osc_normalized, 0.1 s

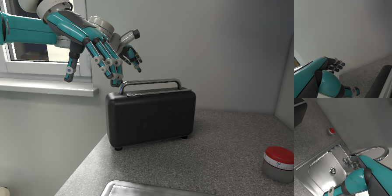R 386 32 244, 0 0 -100, 100 0 0, 63, tips 10 -8 81, 14 69 82, 3 70 83, -8 70 80, -19 69 68. L 385 325 225, 51 36 -78, 21 -93 -29, 48, tips 10 -2 82, 14 -60 83, 3 -60 83, -8 -61 80, -19 -62 71. Camera 515 -217 300, -18 94 -30, 98 19 1

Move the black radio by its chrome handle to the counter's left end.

[0.003, -0.003, -0.001, 0.000, 0.000, 0.000, -1.00, 0.000, 0.000, 0.000, 0.000, 0.000, 0.000, 0.000, 0.000, 0.000, 0.000, 0.000, 0.000, 0.000, 0.000, 0.000, 0.062, -0.060, -0.003, 0.001, -0.004, 0.051, -0.53, 0.000, 0.000, 0.000, 0.000, 0.000, 0.000, 0.000, 0.000, 0.000, 0.000, 0.000, 0.000, 0.000, 0.000, 0.000]
